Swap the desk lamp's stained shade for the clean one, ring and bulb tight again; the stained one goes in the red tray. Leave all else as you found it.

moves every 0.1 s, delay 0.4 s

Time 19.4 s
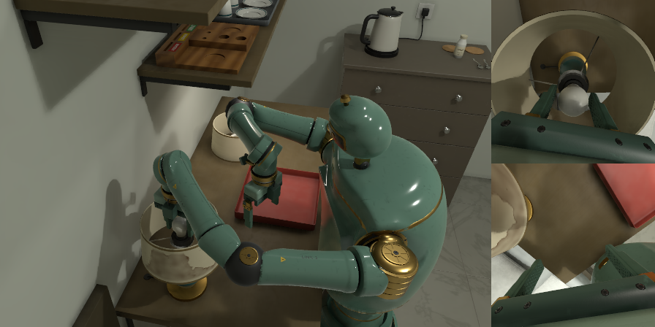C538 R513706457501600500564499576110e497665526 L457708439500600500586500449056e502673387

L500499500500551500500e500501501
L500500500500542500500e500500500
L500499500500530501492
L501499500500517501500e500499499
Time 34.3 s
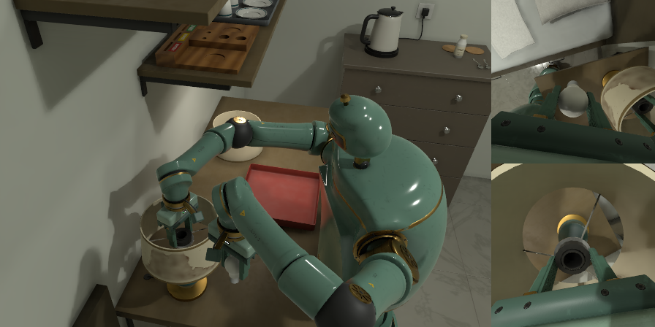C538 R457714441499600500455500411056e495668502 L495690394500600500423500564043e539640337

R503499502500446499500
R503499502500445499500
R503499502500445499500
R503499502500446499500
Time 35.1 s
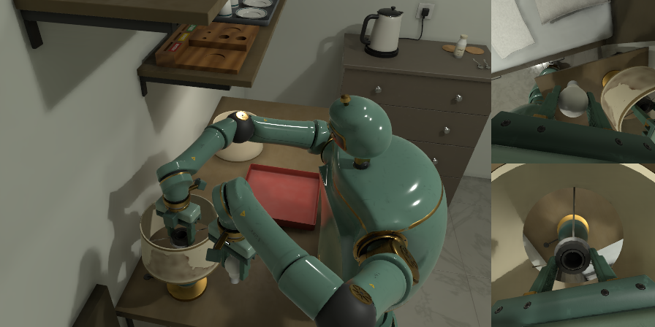C538 R457714441499600500593501464056e496663502 L495690394500600500423500564043e539640337

R502499503500445499500
R501499503501447500500
R501499503501458500500
R501499503501470500500
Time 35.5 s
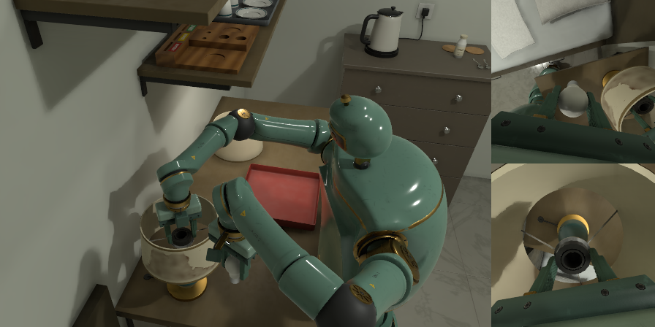C538 R457714441499600499590501544056e497661502 L495690394500600500423500564043e539640337

R501499502501484500500
hold
R501500502500499500500
hold
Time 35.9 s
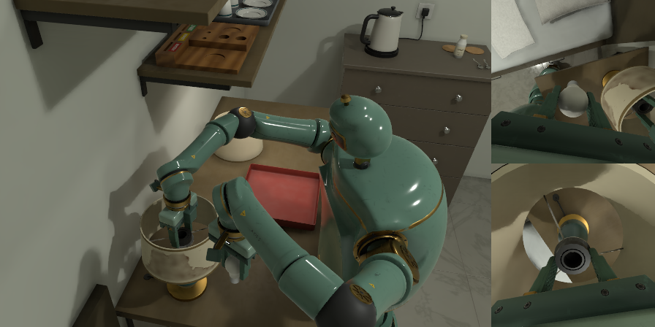C538 R457714441500600499539501592056e497659502 L495690394500600500423500564043e539640337

hold
R500500502501502500511
R500500502501505500500
R501499502500514500500e498504501
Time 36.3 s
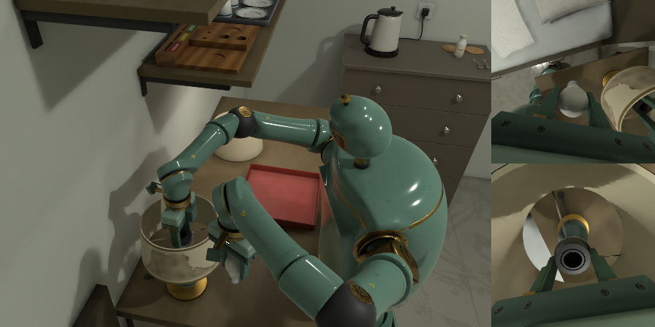C538 R457714441500600499530501596056e497659502 L495690394500600500423500564043e539640337

R501499501500524500500
R500500500500536500500
R501500500500547500500
R501499500500552500500
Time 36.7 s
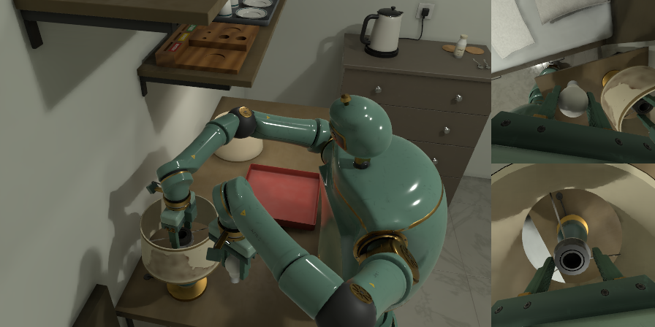C538 R457714441500600500535500594067e497659502 L495690394500600500423500564043e539640337

R500499500500552500500
R500500500501553500500
R501500500501552500500
R501499500500552501500
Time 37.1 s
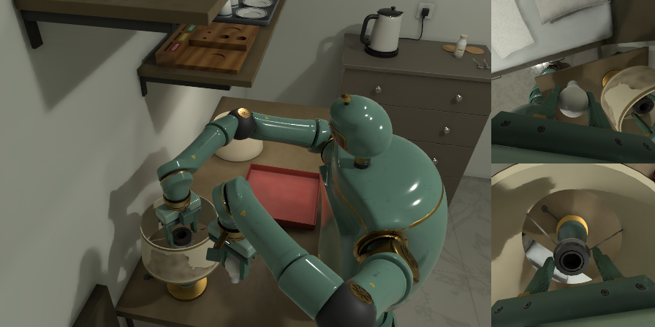C538 R458714441500600500582500557067e497661502 L495690394500600500423500564043e539640337

R500499500500552501500e498508502
R501499500500552500500
R501500500500552500500
R501499500500553500500
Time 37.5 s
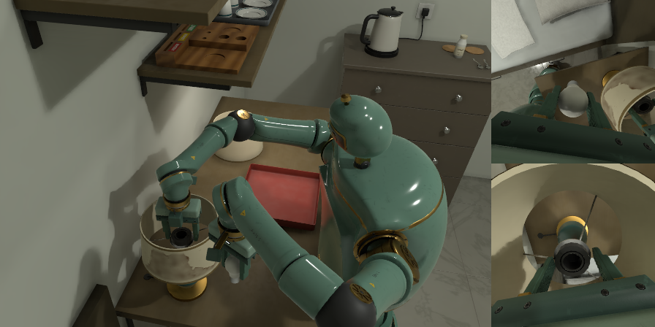C538 R457714441500600500598500480067e496662502 L495690394500600500423500564043e539640337

R501499501500552500500
R500499501501552500500
R500500500501552500500
R500500499500552500500
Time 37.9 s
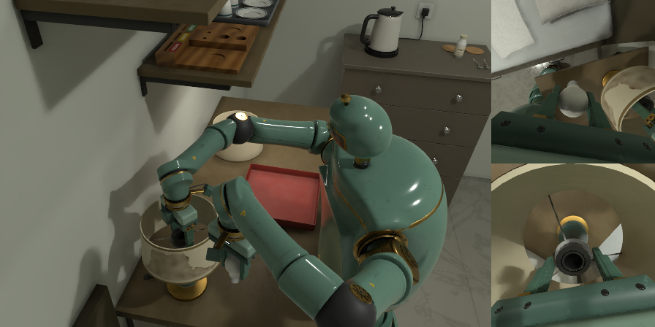C538 R457714441500600500554500416067e496665503 L495690394500600500423500564043e539640337

R501500500500552500500
R501499501500552500500
R501499500501552500500e499509499
R501500500501552500500
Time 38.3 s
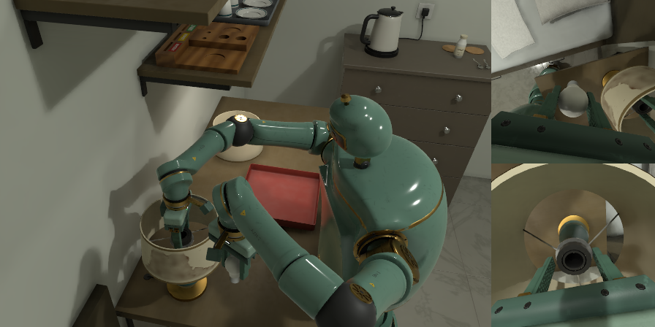C538 R457714441500600500477500403067e495666502 L495690394500600500423500564043e539640337

R501500500500552500500
R500499500500552500500
R501499500500551500500
R501499500500541500500
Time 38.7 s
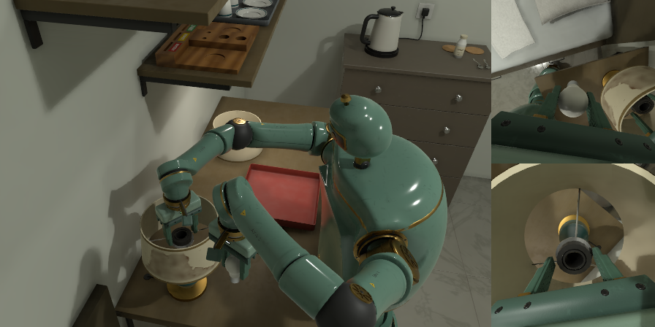C538 R458714441500600500414500449067e495669502 L495690394500600500423500564043e539640337

R501500500500529500473
R501500500500516500500
hold
R501499500500491500500
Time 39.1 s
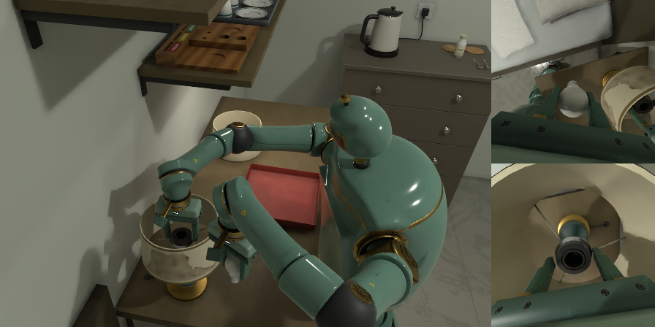C538 R457714441500600500403500524067e494673502 L495690394500600500423500564043e539640337

R501499500500477500500
R501499500500462500500
R501499500500452500500
R502499500500448500500
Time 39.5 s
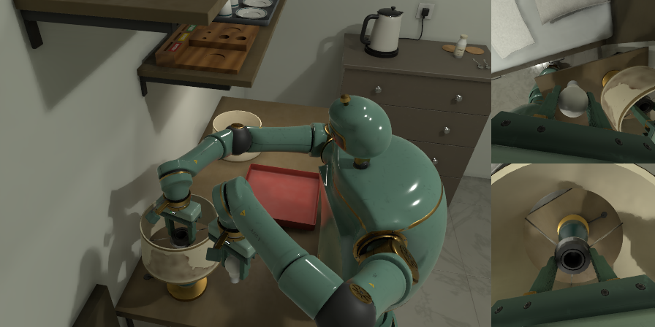C538 R457714441500600500409500542057e494674502 L495690394500600500423500564043e539640337

R502499500500447500500
R502499500500447500500e501496500
R502499500500447500500
R503499500500447500500
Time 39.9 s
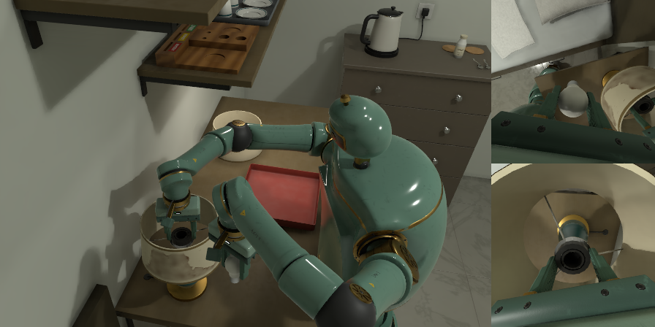C538 R457714441500600500402500482057e495671502 L495690394500600500423500564043e539640337

R503499501500447500500
R503499501500447500500
R503499501500447500500
R503500501500447499500
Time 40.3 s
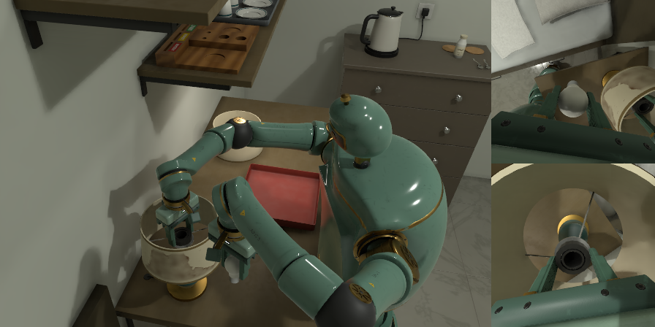C538 R457713441500600500445500416057e495668502 L495690394500600500423500564043e539640337

R503500501500447499500
R503500502500447499500
R503500502500448499500
R503500502500448499500
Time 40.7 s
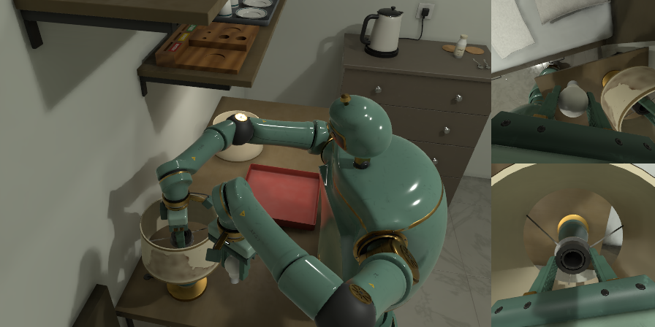C538 R457713441499600500523500403057e496665502 L495690394500600500423500564043e539640337

R503500502500447499500e500500501
R503500503500446499500
R502500503500447499500
R502500503500447499500
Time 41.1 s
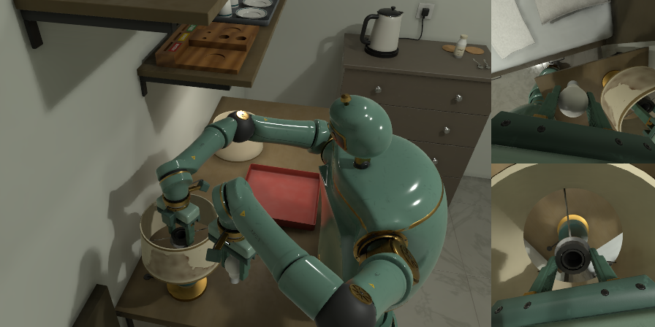C538 R457713441499600500586500449057e496662502 L495690394500600500423500564043e539640337

R502500503500447499500
R502500503500447499500
R501500503501449500500
R501500502501459500500
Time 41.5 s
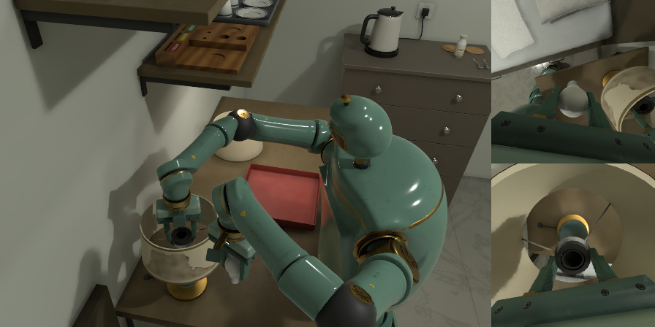C538 R457713441499600499596501528057e496661502 L495690394500600500423500564043e539640337

R501500502501470500500
R501500502500484500500
hold
R501500502501499500500
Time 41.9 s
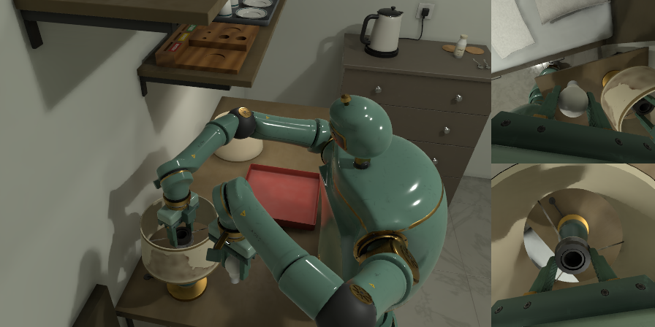C538 R457713441500600499549501587057e497659502 L495690394500600500423500564043e539640337

hold
hold
R501500502501502500511
R501500502500505500500
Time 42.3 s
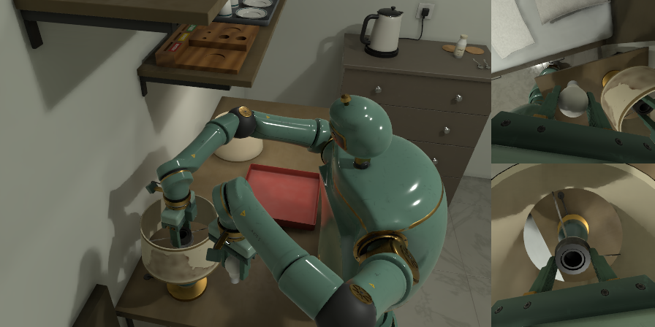C538 R457713441500600499530501595057e497659502 L495690394500600500423500564043e539640337

R501500502500513500500
R500500501501523500500
R500500500501537500500
R501499499500547500500
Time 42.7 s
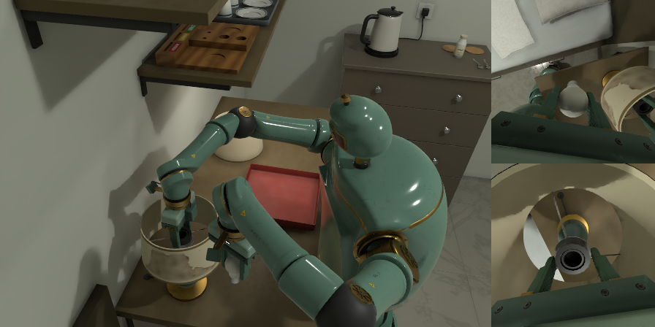C538 R457713441500600500532500595068e497659502 L495690394500600500423500564043e539640337

R501499500500551500500
R501500501500553500500e498506502
R500500500500552500500
R500500500500552500500
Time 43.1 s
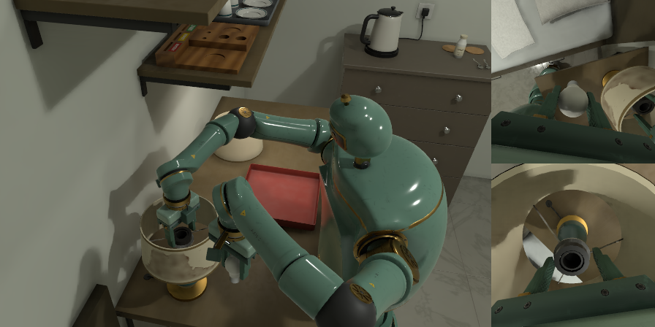C538 R457713441500600500569500572068e497659502 L495690394500600500423500564043e539640337

R501499500501552500500
R501499500501553501500
R501500500500552501500
R500500500500552500500e499507502
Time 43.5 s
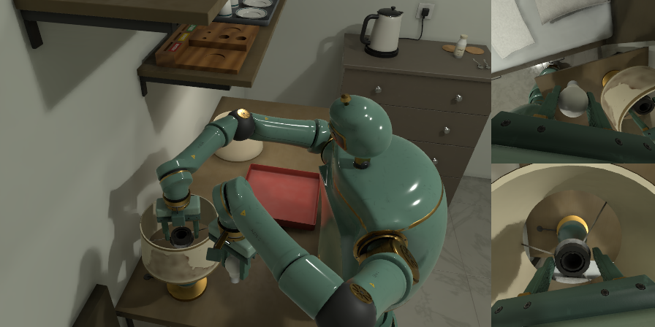C538 R457713441500600500600500501068e496661502 L495690394500600500423500564043e539640337

R500500500500553500500
R501500500500553500500
R501499501500552500500
R501499501500552500500
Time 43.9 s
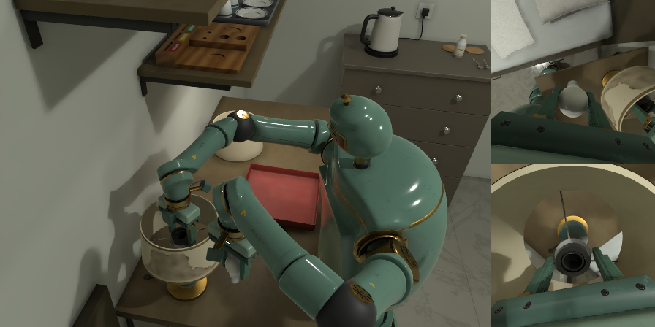C538 R457713441500600500570500428068e496663502 L495690394500600500423500564043e539640337

R501500500501552500500e499508499
R500500500501552500500
R500500500500553500500
R501499500500552500500
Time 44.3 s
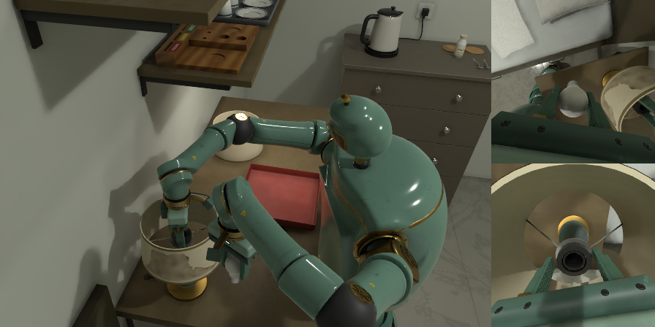C538 R457713441500600499497499400068e495665503 L495690394500600500423500564043e539640337

R501500500500552500500
R501500500501553500500
R500499500501553500500
R501500500500550500500
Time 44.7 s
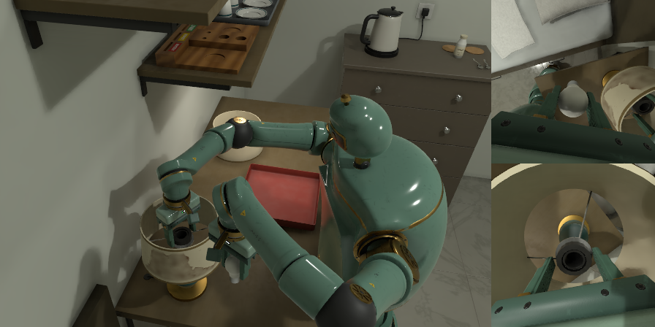C538 R457713441500600500426500433068e495668503 L495690394500600500423500564043e539640337

R501500500500540500500e499510499
R501499500500529500473
R501500500500517500500
R501500500500505500500
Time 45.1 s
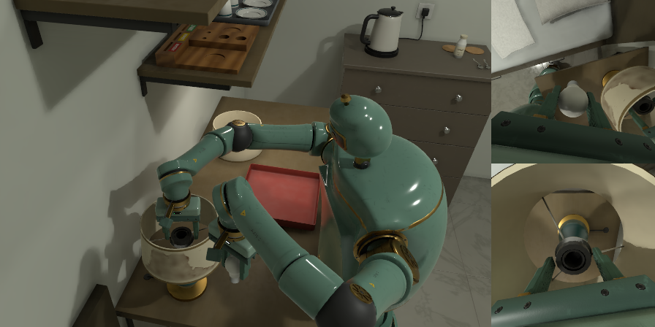C538 R457713441500600500400500507068e495671502 L495690394500600500423500564043e539640337

R501500500500490500500
R501500500500477500500
R501499500500463500500
R501499500500452500500
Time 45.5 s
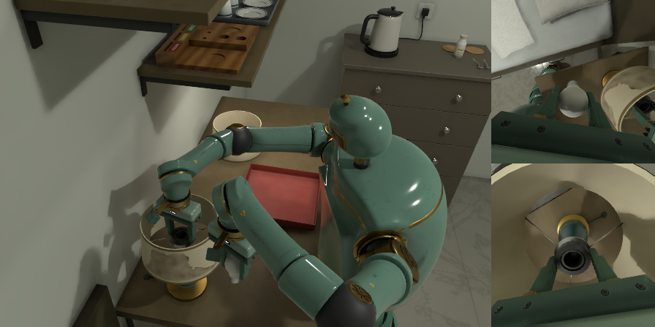C538 R457714441500600500410500544056e494674502 L495690394500600500423500564043e539640337

R502500500500447500500
R502500500500447500500
R502500500500447500500
R502500500500447500500
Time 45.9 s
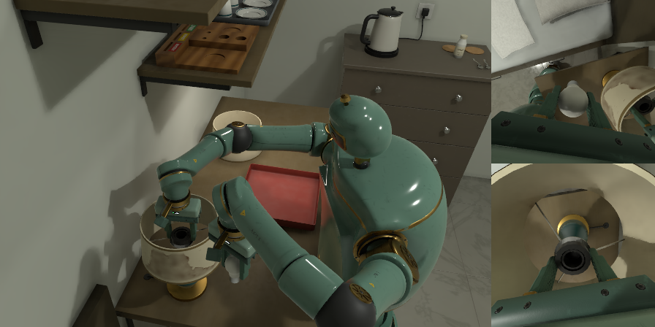C538 R457714441500600500400500502056e494672502 L495690394500600500423500564043e539640337

R503500500500447500500
R503500500500446499500
R503500501500446499500
R503500501500447499500e501499502
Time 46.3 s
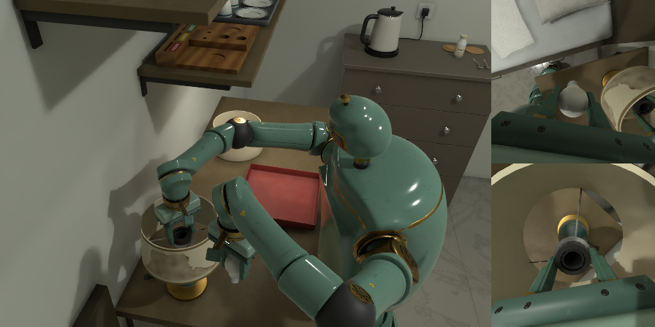C538 R457713441500600500429500430056e495668502 L495690394500600500423500564043e539640337

R503500501500447499500
R503500501500447499500
R503500502500447499500
R503500502500447499500
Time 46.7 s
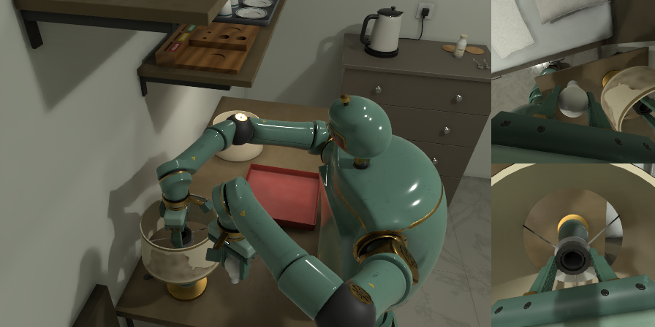C538 R457713441499600500503500400056e496665502 L495690394500600500423500564043e539640337

R503500502500447499500
R503500502500447499500
R503500503500447499500
R502500503500447499500
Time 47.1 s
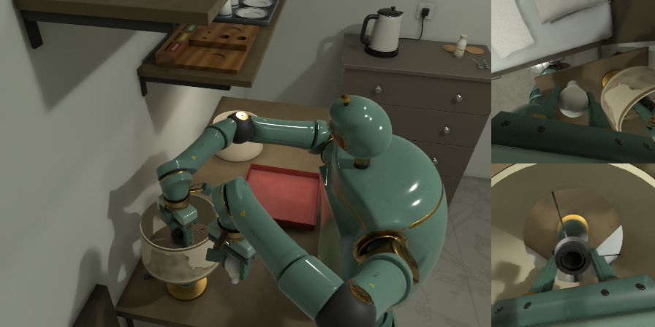C538 R457713441499600500574500433056e496664502 L495690394500600500423500564043e539640337

R502500503500447499500
R502500503500447499500
R502500503501447499500
R501500503501449500500
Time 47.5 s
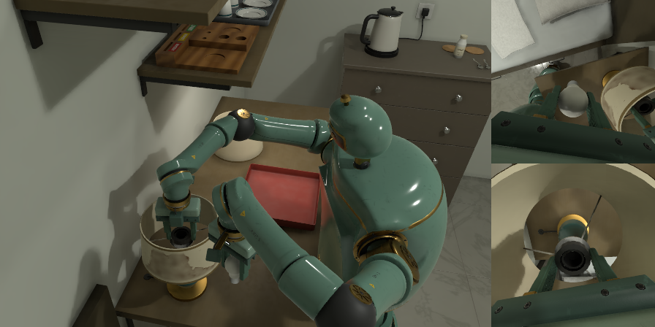C538 R457713441499600500600501508056e497661502 L495690394500600500423500564043e539640337

R501500503500459500500
R501500503501471500500
R501500502501484500500
hold
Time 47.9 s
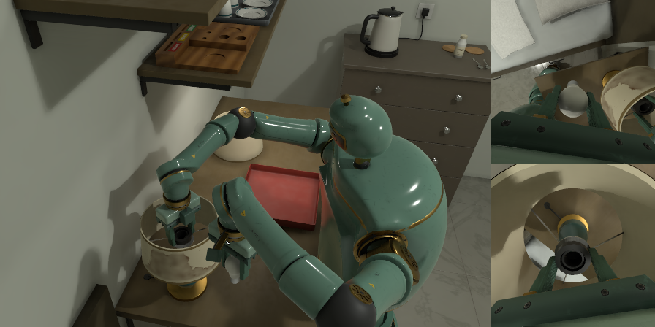C538 R457713441500600499563501578056e497659502 L495690394500600500423500564043e539640337

hold
R501500502501501500511
R501500502500504500500
R501500502500513500500
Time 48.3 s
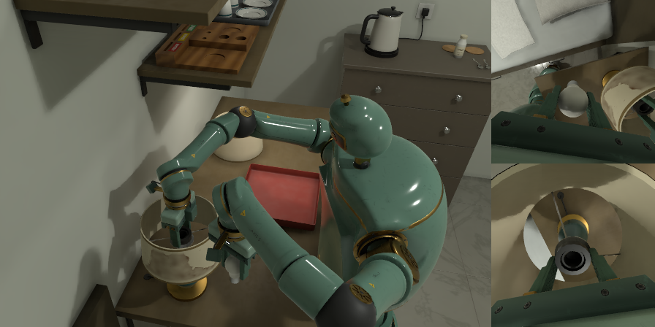C538 R457713441500600499531501595056e497658502 L495690394500600500423500564043e539640337

R500500501501523500500
R500500500501536500500e498506498
R501500500500547500500
R501499501500552500500
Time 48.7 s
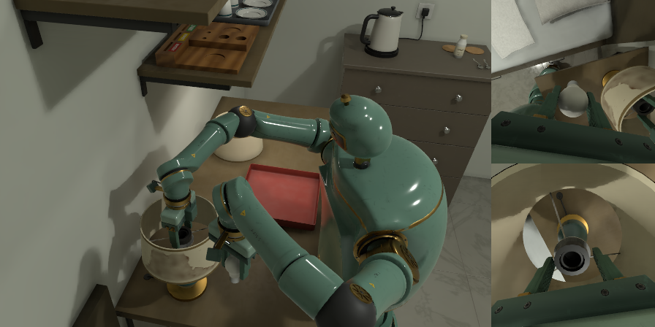C538 R458713441500600499536501593067e497658502 L495690394500600500423500564043e539640337

R501499500500552500500
R500499499500552500500
R500500500500553500500
R501500501500553500500
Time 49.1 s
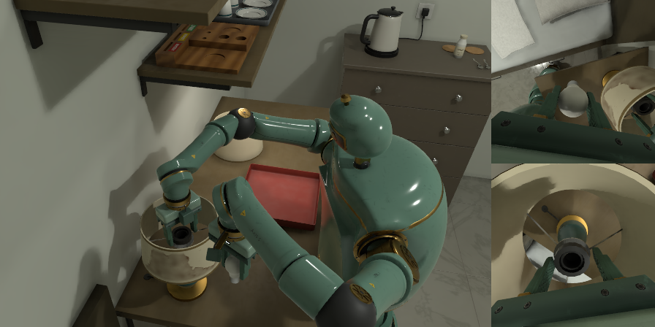C538 R457713442500600500582500557067e497660502 L495690394500600500423500564043e539640337

R501499501501552500500
R500499500501552500500
R500499499500552501500
R501499500500551501500
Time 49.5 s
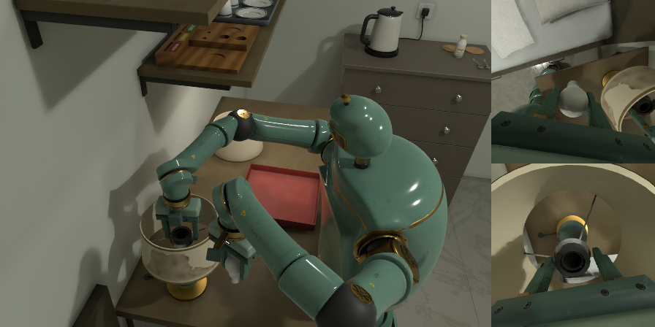C538 R457713441500600500598500480067e496662502 L495690394500600500423500564043e539640337

R501500501500552500500e498507501
R501500500500552500500
R500500500501552500500
R500499500501553500500
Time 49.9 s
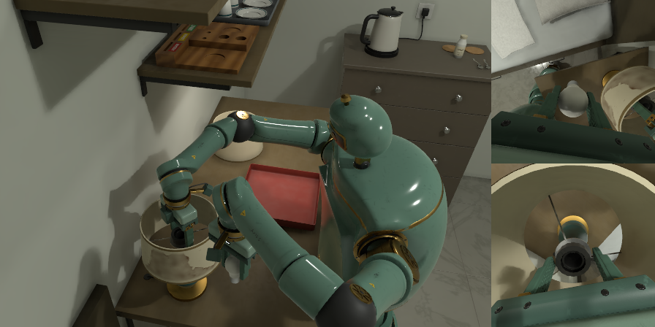C538 R457713441500600500554500416067e496663502 L495690394500600500423500564043e539640337

R501499500500552500500
R501499500500552500500e499509501
R501500501500553500500
R501500500500552500500
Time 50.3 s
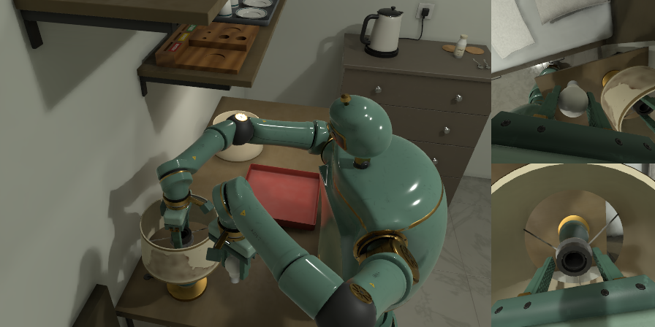C538 R457713441500600500477500403067e496665502 L495690394500600500423500564043e539640337

R500500500501552500500
R500499500501552500500
R501499500500551500500
R501500500500541500500
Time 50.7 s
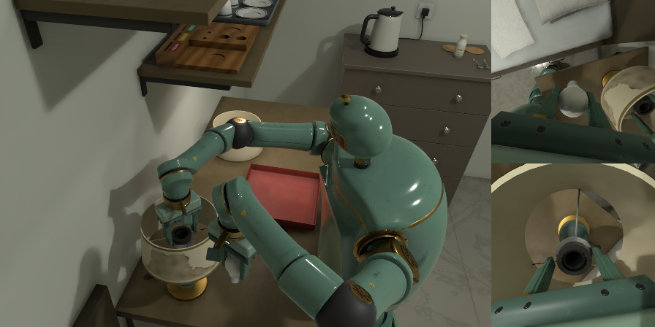C538 R457713442500600500414500449067e495669503 L495690394500600500423500564043e539640337

R501500500500529500473
R501499500500516500500
hold
R501499500500491500500
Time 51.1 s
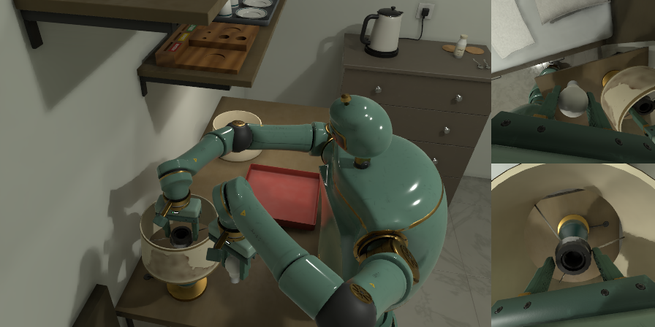C538 R457713441500600500403500524067e495671502 L495690394500600500423500564043e539640337

R501499500500477500500
R501499500500462500500
R501499500500452500500e501496502
R502499500500448500500
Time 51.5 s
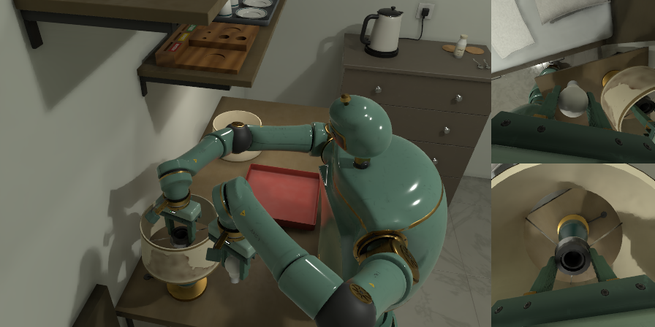C538 R457713441500600500409500542056e495672502 L495690394500600500423500564043e539640337

R502499500500447500500
R502499500500447500500
R502499500500447500500
R503499501500447499500
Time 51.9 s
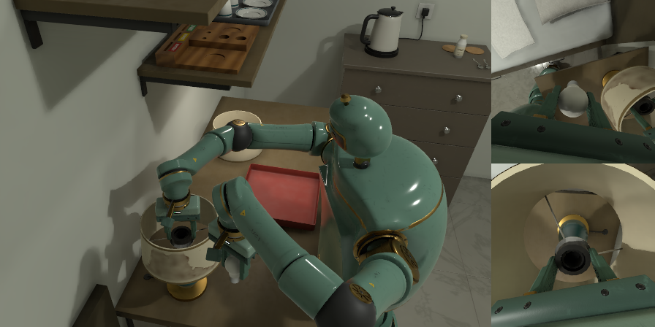C538 R457713441500600500402500482056e495670502 L495690394500600500423500564043e539640337

R503499501500447499500
R503499501500447500500
R503499501500447499500
R503499501500447499500
